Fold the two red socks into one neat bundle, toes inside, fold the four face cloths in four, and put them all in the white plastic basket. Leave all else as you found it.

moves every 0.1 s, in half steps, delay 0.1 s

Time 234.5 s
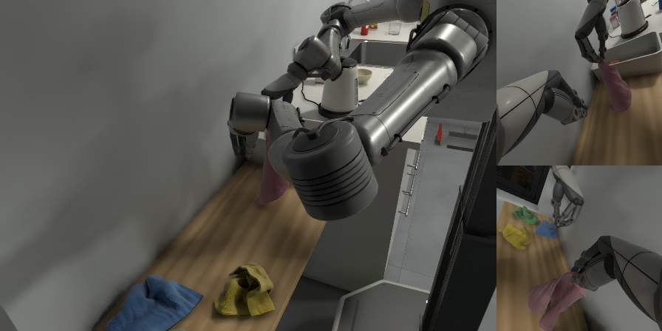C533 R511629511485598492411483458002t517543634i526559636m507562637r489553631e576580608 L491629469496598517521518404000t517457634i525447635m506447635r489445631e523569353

Rt501516494 Lt501496499m501500500
Rt501516494 Lt501497499i500499500m500499500
Rt501516494 Lm500500499
Rt501516494 Lt501497498
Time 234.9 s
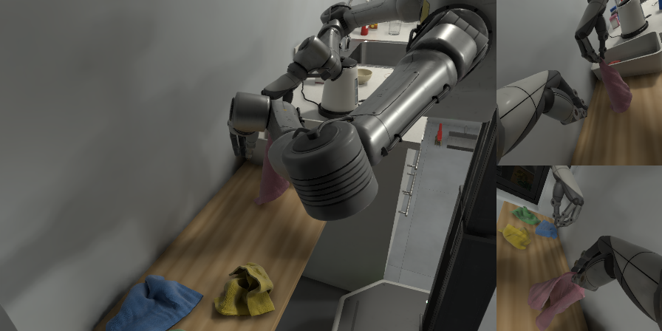C533 R511629511485598492411483458002t517543634i526559636m507562637r489553631e576580608 L491629469496598517521518404000t517458635i524447635m506446635r489445631e523569353

Rt501516494 Lt501496498
Rt501516494 Li501499500
Rt501516494
Rt501516494
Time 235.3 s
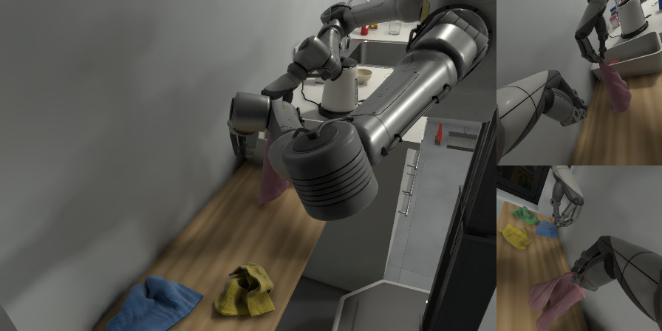C533 R511629511485598492411483458002t517543634i526559636m507562637r489553631e576580608 L491629469496598517521518404000t517458634i525448635m506446634r489445631e523569353

Rt501516494
Rt501516494 Li500498500
Rt501516494 Li500498500
Rt501516494
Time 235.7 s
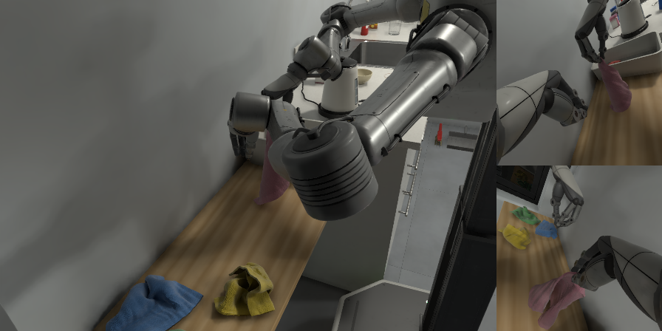C533 R511629511485598492411483458002t517543634i526559636m507562637r489553631e576580608 L491629469496598517521518404000t517458634i525448635m506446634r489445631e523569353

Rt501516494 Lt501497499
Rt501516494
Rt501516494
Rt501516494
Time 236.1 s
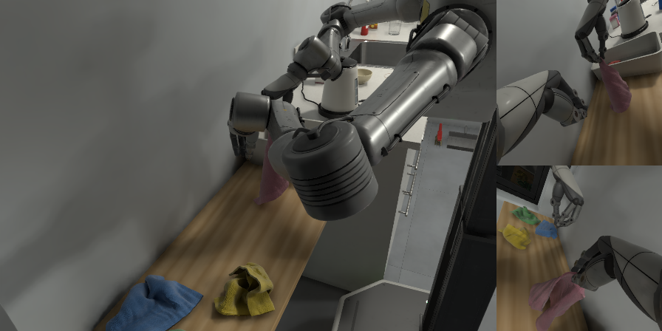C533 R511629511485598492411483458002t517543634i526559636m507562637r489553631e576580608 L491629469496598517521518404000t517458634i525448635m506446634r489445631e523569353

Rt501516494
Rt501516494 Li501498500
Rt501516494
Rt501516494
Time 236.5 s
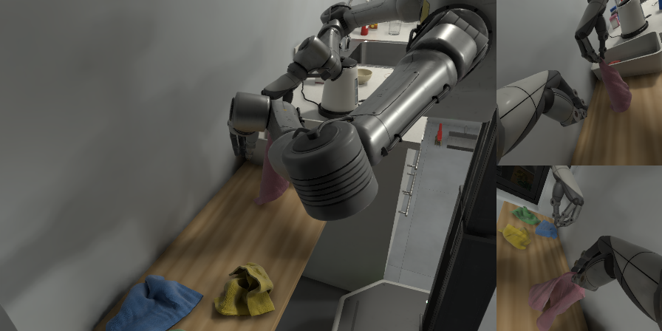C533 R511629511485598492411483458002t517543634i526559636m507562637r489553631e576580608 L491629469496598517521518404000t517458634i525448635m506446634r489445631e523569353

Rt501516494
Rt501516494
Rt501516494
Rt501516494
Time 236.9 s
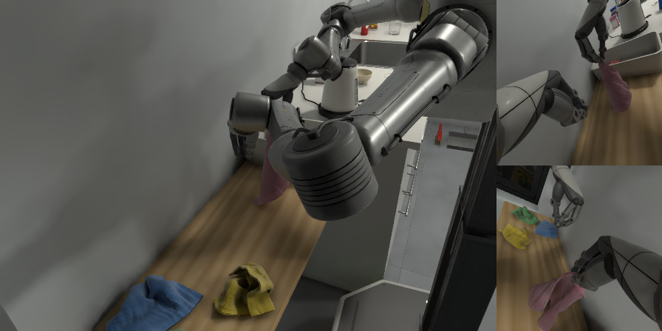C533 R511629511485598492411483458002t517543634i526559636m507562637r489553631e576580608 L491629469496598517521518404000t517458634i525448635m506446634r489445631e523569353

Rt501516494 Li500497500
Rt501516494
Rt501516494
Rt501516494
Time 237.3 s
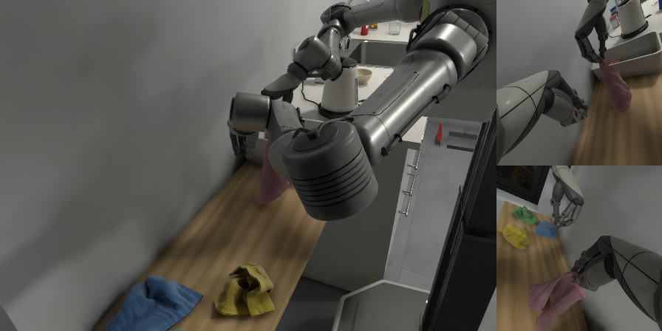C533 R511629511485598492411483458002t517543634i526559636m507562637r489553631e576580608 L491629469496598517521518404000t517458634i525447635m506446634r489445631e523569353

Rt501516494 Li501498500
Rt501516494
Rt501516494
Rt501516494
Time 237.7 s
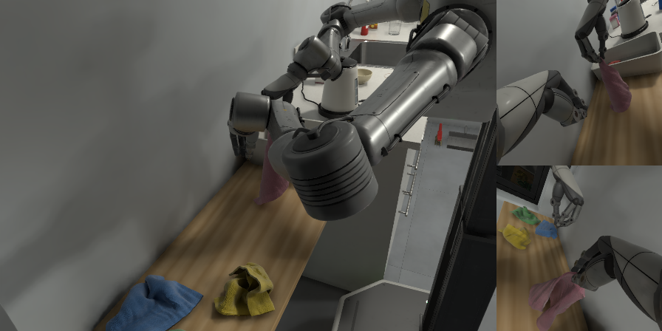C533 R511629511485598492411483458002t517543634i526559636m507562637r489553631e576580608 L491629469496598517521518404000t517458634i525448635m506446634r489445631e523569353

Rt501516494 Li501497500
Rt501516494
Rt501516494
Rt501516494
Rt501516494
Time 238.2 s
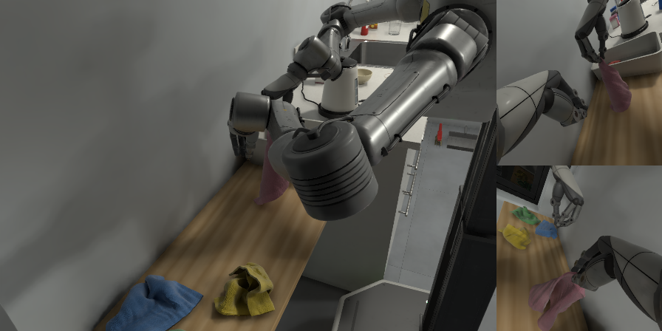C533 R511629511485598492411483458002t517543634i526559636m507562637r489553631e576580608 L491629469496598517521518404000t517458634i525447635m506446634r489445631e523569353

Rt501516494
Rt501516494
Rt501516494
Rt501516494
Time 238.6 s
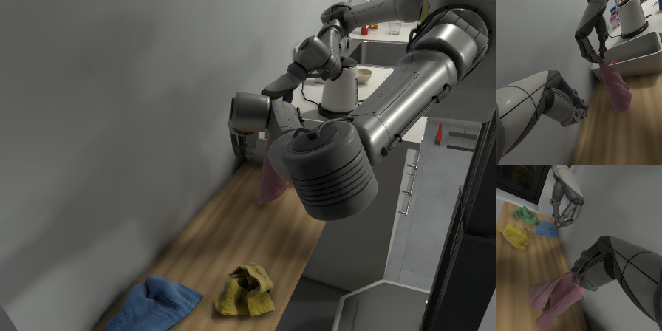C533 R511629511485598492411483458002t517543634i526559636m507562637r489553631e576580608 L491629469496598517521518404000t517458634i525447635m506446634r489445631e523569353

Rt501516494
Rt501516494 Li501495501
R503504504t501516494 L506502501500498500500t500501499i501493501m500496501r500496500
R503512506t501516494 L509510500500496500500t498510500i501485501m500488501r500492500
R504520509502498501500t501516494 L513518501501494503500t497517500i501481500m500485500r500487500
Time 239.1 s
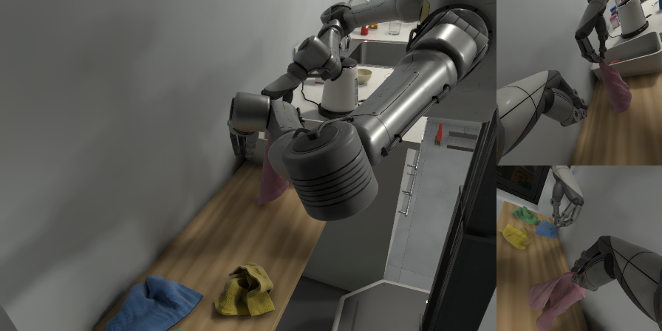C533 R511630511485598492411483458002t517543634i526559636m507562637r489553631e576581608 L491630469496598517522518404000t517458633i525446636m506446635r489445631e523569353

R503528511t501516494 L517526502501490503500i501482500m500488499r500484500
R501534514t501516494 L521532503502488501500i500488499m500489500
R502536517500498500500t501516494 L522536501502486501500i499495500r500492500
R501536519500496500500t501516494 L523536504502486501500
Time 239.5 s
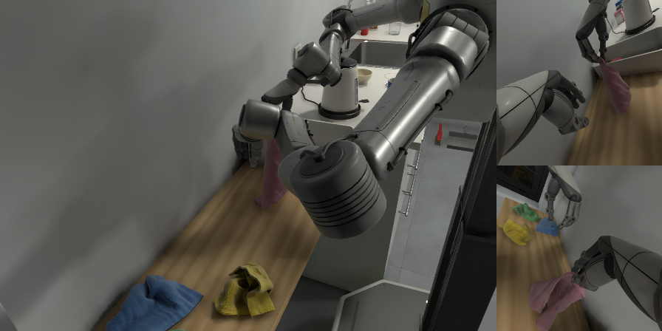C533 R511637513485599493412483457002t517543634i526559636m507562637r489553631e580585609 L494636469494598518529519406031t515474634i526425636m507428635r489427631e528581352

R501534519t501516494e515508506 L525536505504486502500
R500534521500498500500t501516494 L525536505504486502500t500499501
R500530521t501516494 L526536503504484502500
R501530523499498502500t501516494 L526536503504484500500i500501499
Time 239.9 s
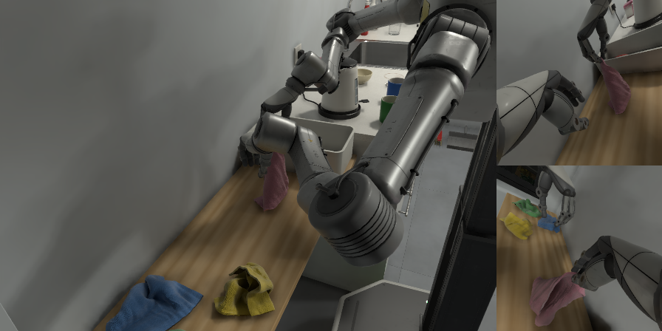C533 R511644517485599493412483455002t517543634i526559636m507562637r489553631e584587610 L499644470492598519539521410033t514474634i525424636m507425635r489424631e536595352

R501528523t501516494 L526536503504484500500t500499500
R501526523501498503500t501516494 L528534506506484501500
R501526523t501516494 L528534506506484501500
R500526525500498500500t501516494 L528534506509484500500
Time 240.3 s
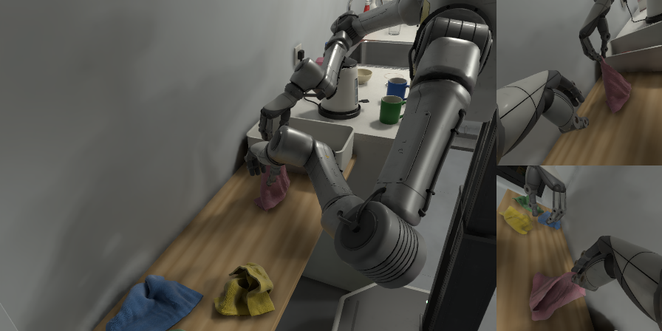C533 R511650522484598492413482454002t517543634i526559636m507562637r489553631e588590611 L504651470489597522549525416032t515473634i525425635m507425635r489424631e548609354

R499524527499496502500t501516494 L528534506509484500500e560558515
R499524527t501516494 L527534508509484500500
R500524525499498502500t501516494 L527532508506484501500
R499522527t501516494 L526530510506486501500
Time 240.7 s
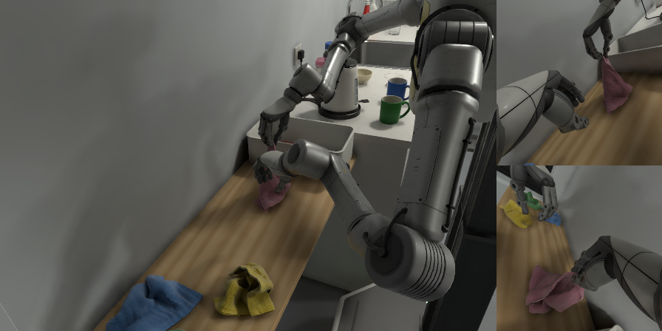C533 R510655526483598492414481452002t517543634i526559636m507562637r489553631e591591612 L508658472487596526557529423032t515473634i525425635m507425635r489424631e558618356

R499522527499498502500t501516494 L527532513508486502500
R498520529499496502500t501516494 L526532514508486502500
R501520528t501516494 L525532516508486502500
R500520530500496500500t501516494 L524530518508486502500
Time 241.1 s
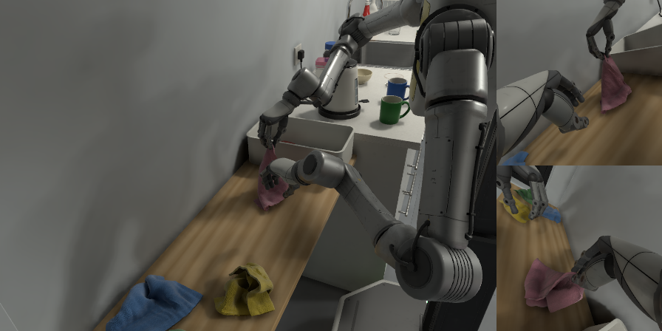C533 R509660533483598491415480450002t517543634i526559636m507562637r489553631e596592614 L514665475483594530566534432032t515473634i525425635m507425635r489424631e577631364

R500520530t501516494 L526532519508486502500
R498516529499496502500t501516494 L524528518507488504500
R500516525t501516494 L523524517507490504500
R500512521t501516494 L520520513505492503500
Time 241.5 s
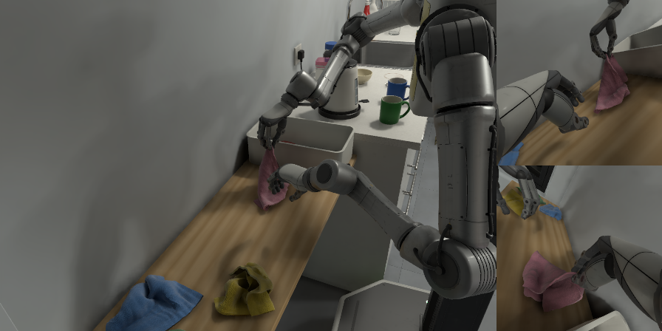C533 R509664538483598490417480449002t517543634i526559636m507562637r489553631e597592615 L518671478479592533571538440032t515473634i525425635m507425635r489424631e590636370

R501508514500498500500t501516494 L515516510504494502500
R500502509t501516494
Rt501516494 L502502501
Rt501516494 L501500498
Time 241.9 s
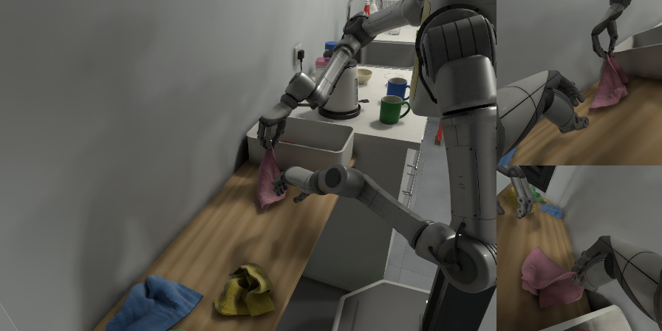C533 R509666542483598489417479448002t517543634i526559636m507562637r489553631e599591616 L521674481476591535573540444032t515473634i525425635m507425635r489424631e599639376

Rt501516494
Rt501516494
Rt501516494
Rt501516494
R502498496t501516494 L499498497
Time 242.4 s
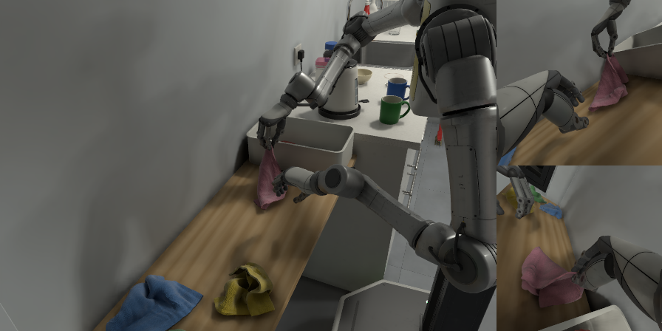C533 R509666542483598489417480448002t517543634i526559636m507562637r489553631e599591616 L521674481476591535572540444032t515473634i525425635m507425635r489424631e599639376

Rt501516494
Rt501516494
R501498498t501516494
Rt501516494
Rt501516494 Le486496492
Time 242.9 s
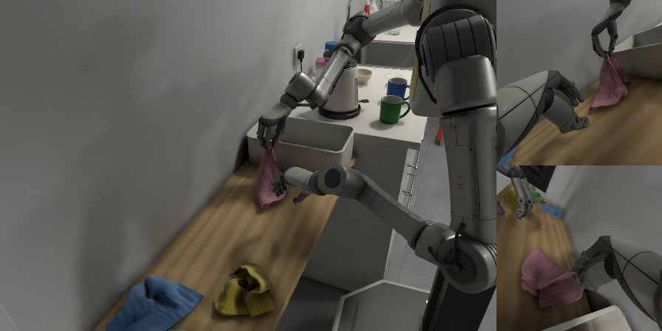C533 R508666542483598489417480448002t517543634i526559636m507562637r489553631e599591616 L520674480476591535572540444032t515473634i525425635m507425635r489424631e599639376

Rt501516494 Le455488473
Rt501516494 Le425478459
Rt501516494 L501498498e409472454
Rt501516494 Le402466458
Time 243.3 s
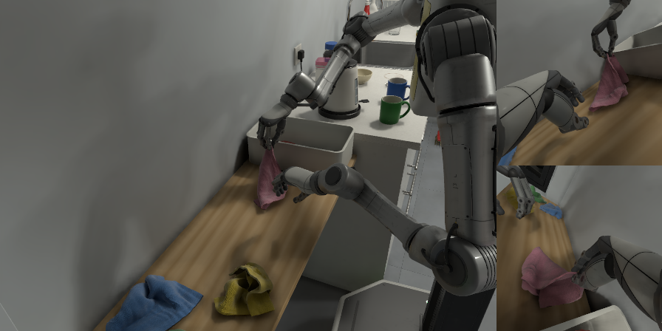C533 R509666542483598489417480448002t517543634i526559636m507562637r489553631e599591616 L521674481476591535572540444032t515473634i525425635m507425635r489424631e586635369

Rt501516494 Le397462464
Rt501516494 Le392458473
Rt501516494 Le390454481
Rt501516494 L503498504503498499500e421470495
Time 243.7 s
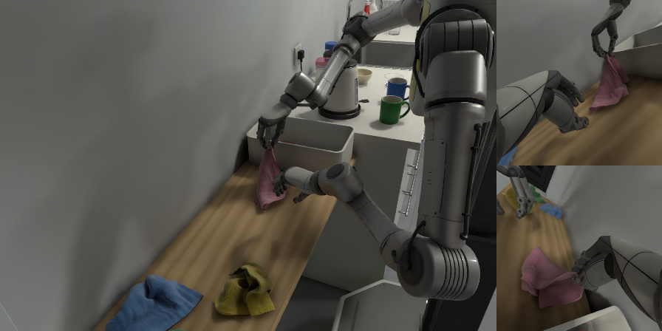C533 R508666542483598490417480448002t517543634i526559636m507562637r489553631e599591616 L520674480476591535572541444032t515473634i525425635m507425635r489424631e565627363

Rt501516494 L506500510503494499500e470496509
Rt501516494 L512500520504492502500e508522523
Rt501516494 L517500528504490505500e527534533
Rt501516494 L516502534506486506500e534542542
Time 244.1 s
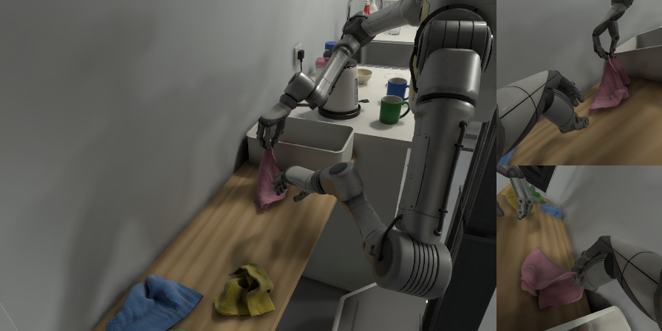C533 R508666541483598490417480448002t517543634i526559636m507562637r489553631e599591616 L521674483473590536575542449032t515473634i525425635m507425635r489424631e564630367

Rt501516494 L516504538508484507500e537544550
Rt501516494 L515508540508484507500
Rt501516494 L513508539508486507500
Rt501516494 L511508538506486506500
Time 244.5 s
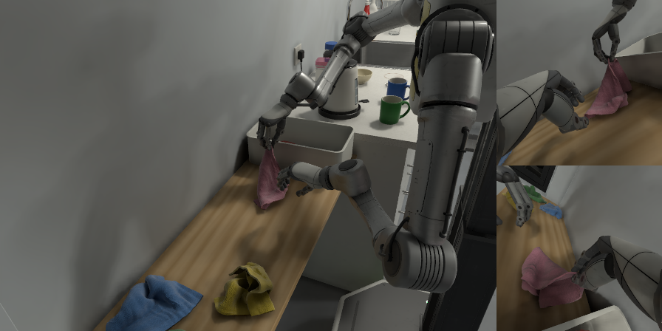C533 R508666542483598489417480448002t517543634i526559636m507562637r489553631e599591616 L524675492466586537578548459032t515473634i525425635m507425635r489424631e572638377

Rt501516494 L509508537505488507500
Rt501516494 L508510536506488506500
Rt501516494 L506512535504490505500
Rt501516494 L504512534505492503500e507518545
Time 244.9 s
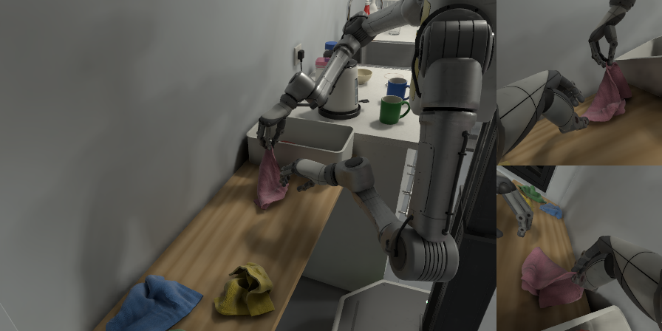C533 R509666542483598489417480448002t517543634i526559636m507562637r489553631e599591616 L525678499459583537579553469032t515473634i525425635m507425635r489424631e578644387

Rt501516494 L505512532503492504500e502516542
Rt501516494 L503512531504492502500
Rt501516494 L502514530504494502500
Rt501516494 L500514530
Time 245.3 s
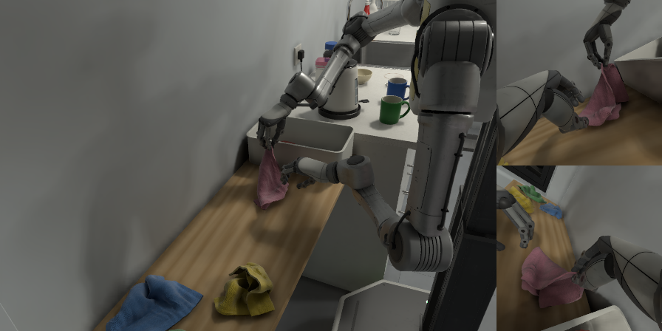C533 R508666542483598489417480448002t517543634i526559636m507562637r489553631e599591616 L526680507455581536579555475032t515473634i525425635m507425635r489424631e580647396

Rt501516494 L501514528
Rt501516494 L498514529
Rt501516494 L494516527500500500500
Rt501516494 L492520527
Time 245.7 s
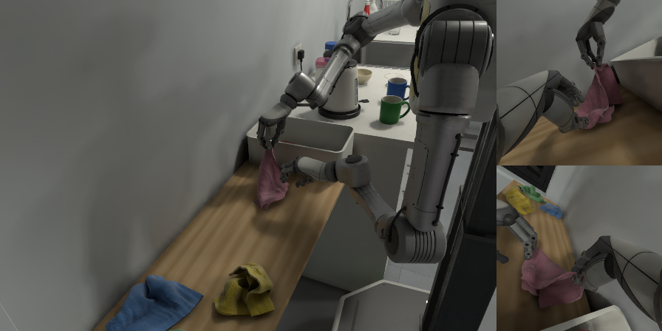C533 R509666542483598489417480448002t517543634i526559636m507562637r489553631e599591616 L525684513454581536579556475032t515473634i525425635m507425635r489424631e579649403

Rt501516494 L490522526
Rt501516494 L487524523
Rt501516494 L487526520
Rt501516494 L486524517
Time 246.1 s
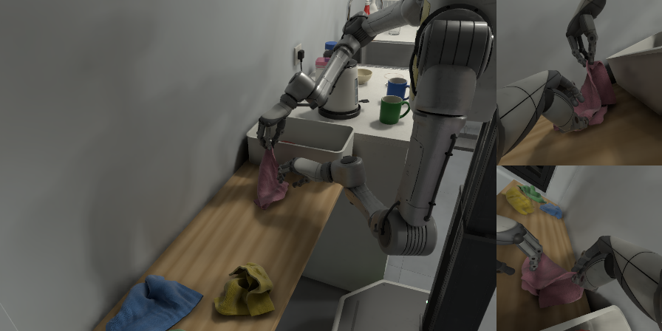C533 R509666542483598489417480448002t517543634i526559636m507562637r489553631e599591616 L523689519454581536579556476032t515473634i525425635m507425635r489424631e577649409

Rt501516494 L486522513
Rt501516494 L489520508
Rt501516494 L491516504
Rt501516494 L496508500
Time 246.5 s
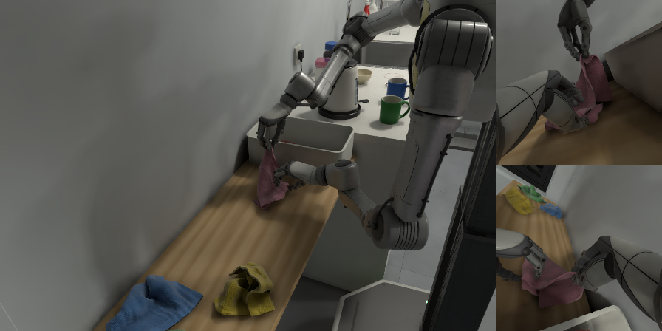C533 R509666542483598489417480448002t517543634i526559636m507562637r489553631e599591616 L520694522454581536579556476032t515473634i525425635m507425635r489424631e575650413

Rt501516494 L498502499
Rt501516494 L501500498
Rt501516494
Rt501516494 Li500499500
Rt501516494 Lt500497500i500502500m500503500r500503500
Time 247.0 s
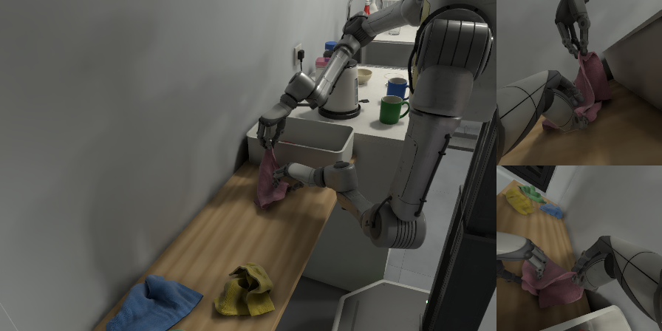C533 R509666542483598489417480448002t517543634i526559636m507562637r489553631e599591616 L519695522454581536579556475031t515473634i525425635m506426635r489425631e574650413

Rt501516494 Lt500496499i499501500m500501500
Rt501516494 Lt501488497i499506499m500503499
Rt501516494 Lt500499500i500501500m500501500
Rt501516494 L501500498t500500501i500503501m500503501r500503500
Rt501516494 Li500498501m500499501r500504500
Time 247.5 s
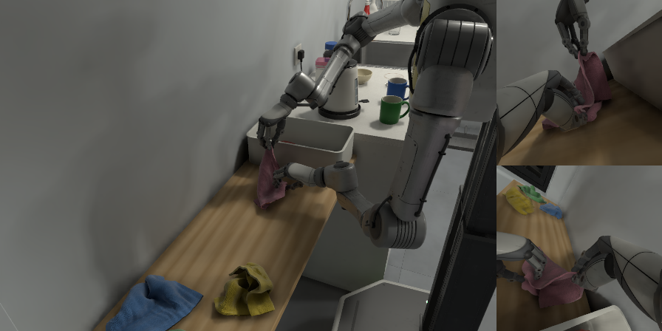C533 R509666542483598489417480448002t517543634i526559636m507562637r489553631e599591616 L519695522454581536579556475023t516468634i525428635m506428635r489428631e574650413

Rt501516494 Lt500492498i500504499m500502499r500505500
Rt501516494 Lt500499500i500502500m500502500r500501500
Rt501516494 Li500501500m500501500r500502500
Rt501516494 L500500496t500493498i499504499m500502499r500502500
Rt501516494 Lt502478492i499512496m500506497r500503500
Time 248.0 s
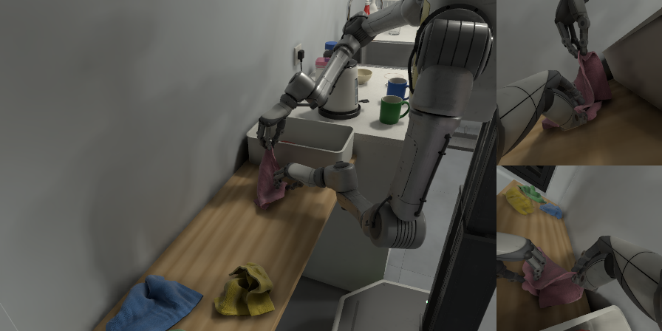C533 R509666542483598489417480448002t517543634i526559636m507562637r489553631e599591616 L519695522454581536579556475019t516466634i525431635m506430635r489432631e574650413

Rt501516494 Lt503471489i498516495m500508497
Rt501516494 Lt501481492i499511496
Rt501516494 Lt501481491i499512496m500505499r500502500
Rt501516494 L501500498t501480490i499514495m500506498r500502500
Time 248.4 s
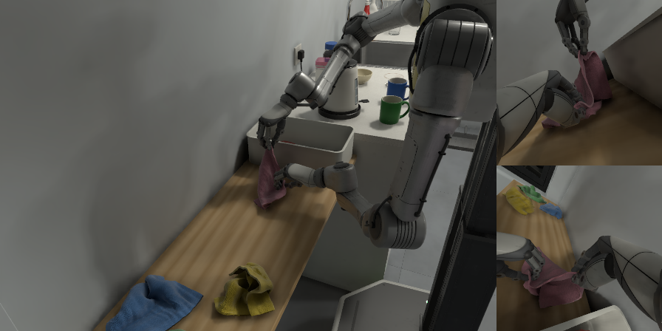C533 R509666542483598489417480448002t517543634i526559636m507562637r489553631e599591616 L519695522454581536579556475002t518454631i524436634m507435633r489435631e574650413

Rt501516494 Lt502479490r500502500
Rt501516494 L501500498t502479490i498515495m499507498r500502500
Rt501516494 Lt502479490
Rt501516494 Lt502478490i497516494r500502500
Rt501516494 L501500498t502477490m500508498r500502500
Rt501516494 Lt502477489
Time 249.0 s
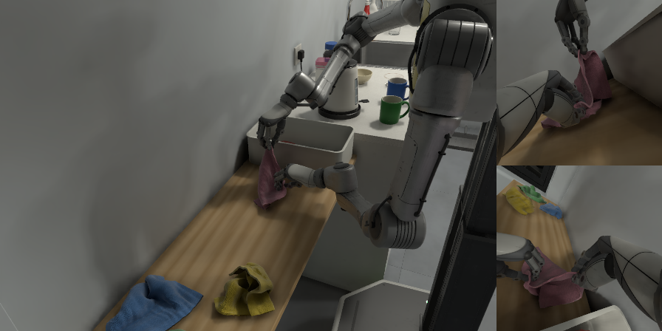C533 R509666542483598489417480448002t517543634i526559636m507562637r489553631e599591616 L519696522454581536579556475001t518453631i524436634m506436634r489438631e574650413

Rt501516494 Lt502477489i498517493m500508497r500502500
Rt501516494 Lt502477488i498518493m500509496
Rt501516494 Lt502477488
Rt501516494 Lt502477488
Rt501516494 Lt502476488
Rt501516494 Lt502476488
Rt501516494 Lt502476488i498518493r500501500
Rt501516494 Lt502476488
Rt501516494 Lt502476488
Rt501516494 Lt502476488
Rt501516494 Lt502476488
Rt501516494 Lt502476488
R501494498t501516494 L500492496t502476488
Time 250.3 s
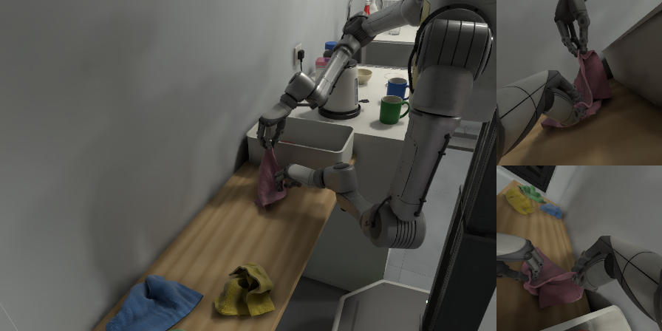C533 R509666542483598489417480448002t517543634i526559636m507562637r489553631e599591616 L519696522454581536579556475001t518453631i524436635m507437634r489441631e574650413

R501490498t501516494 L500484496498502499500t502476488e490496492
R502482496t501516494 L500474491497504496500t502476488
R502476496t501516494 L498466487497506496500t502476488
R501470498t501516494e491472509 L497458485496508495500t502476488
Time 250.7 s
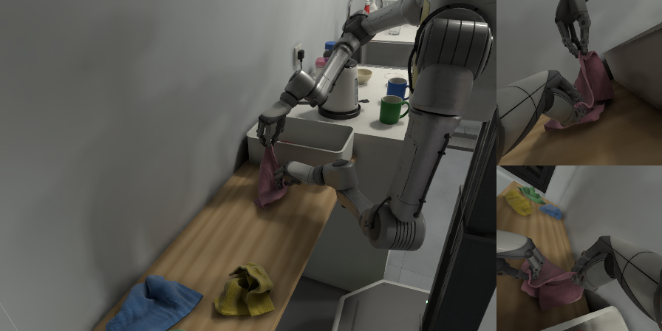C533 R508663542482598489417479448002t517543634i526559636m507562637r489553631e598589616 L519691521457583536580554472001t518453631i524436635m507437634r489441631e573649410

R501466498t501516494e491470509 L498452483494510494500t502476488
R499466497t502517494i497489496e492474507 L494450481494512494500t502476488
R502470496500498500500t501516494i498490496e492474507 L493450480496512495500t502476488i498518493
R500470496t501516494e493478505 L491452479496514495500t502476488
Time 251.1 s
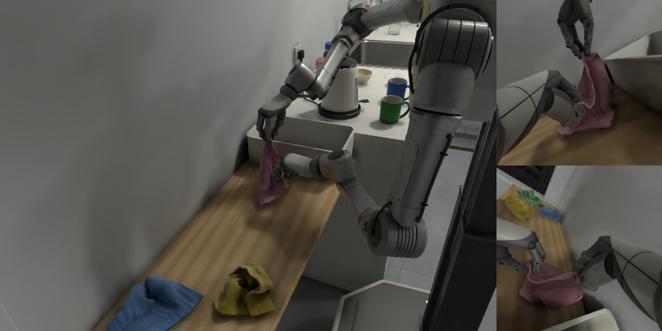C533 R508658542482598489417479448002t517543634i525559636m507562637r489553631e597585618 L518683518462585536579550465001t518453632i524436635m507437634r489441631e571648405

R501472494500500500500t501516494e493478505 L492454477494514494500t502476488
R502472492t501516494e494480503 L490454476493516496500t502475488
R505474491t501516494e494482503 L488454475493516496500t502475488
R504474489500502500500t501516494e492482502 L488454473493518496500t502475488m499509497
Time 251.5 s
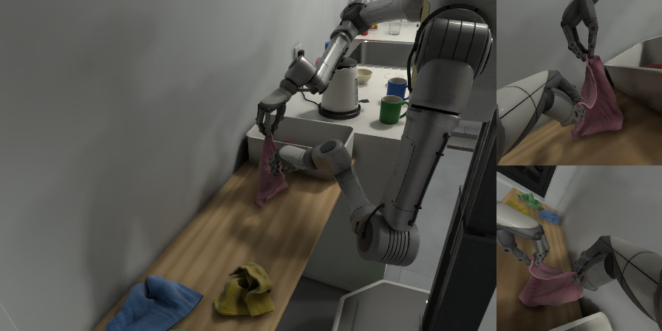C533 R509651541482598489418479447002t517543634i526559636m507562637r489553631e596579619 L516672513470589536576545453001t518453632i524436635m507437634r489441631e561643395

R506476485t501516494e491488500 L486456472493518496500t502475488i498519493
R505474482t502517494i497490496 L485456469493518496500t502475487r500501500
R505476482500502500500t501516494 L485458469493520496500t503475487m500509496
R505476482t502517494 L485456469491520495500t503474487i499519492m500509496
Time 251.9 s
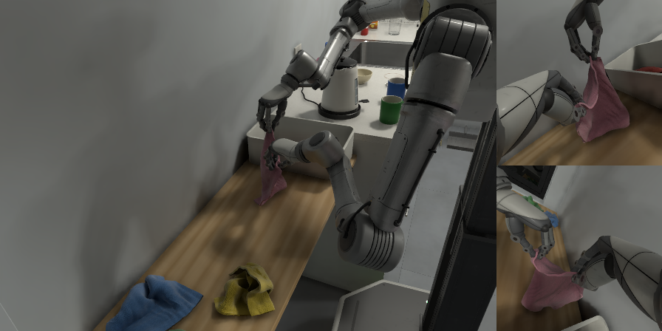C533 R509647538482598489417479449002t517543634i525559636m507562637r489553631e595577619 L513664507478591535570540441001t518454632i523436635m506438635r489442631e549635386

R506478481501502498500t501516494 L485458469490520497500t503474487
R507478479501502498500t501516494 L486458467492520498500t503474487
R507480479t501516494 L486460467493520496500t503474487i497519492
R507480479500502500500t502516494 L483460468493520496500t503474487r500501500e435422460
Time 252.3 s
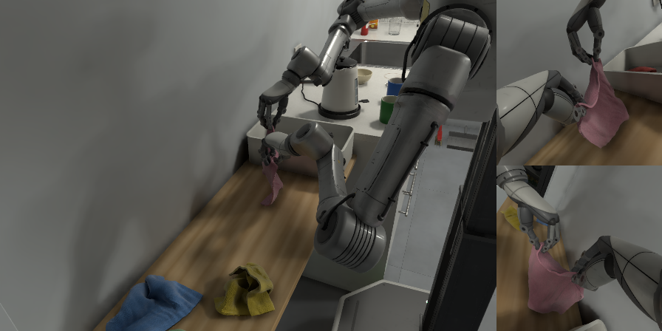C533 R510642534483598490416480450002t517543634i525559636m507562637r489553631e593576619 L510656500485594532561534429000t518454632i525437635m506438635r489442631e536622378

R507478479500504500500t502516494 L483460468492520498500t503474487
R505480478t502516494 L483462468494518499500t503474487
R505480478501502498500t502516494 L483462468494516499500t503474487
R505480478501502498500t502516494 L483462468494518499500t503474487
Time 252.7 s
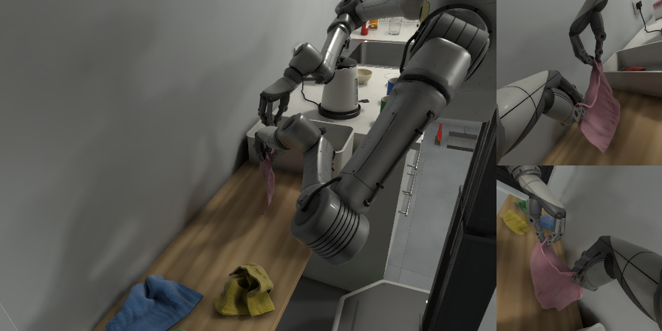C533 R511638529483598490415481451002t517543634i525559636m507562637r489553631e590575618 L506648493490595529552530420000t518454632i524437635m506438635r489443631e526606370

R505480478500504500500t502516494 L483464468494518499500t503474487
R506482476t502516494 L482464467493516501500t503474487
R506482473500502500500t502516494 L482464467493516501500t503474487
R505482471501504498500t502516494 L482466467491516500500t503474487
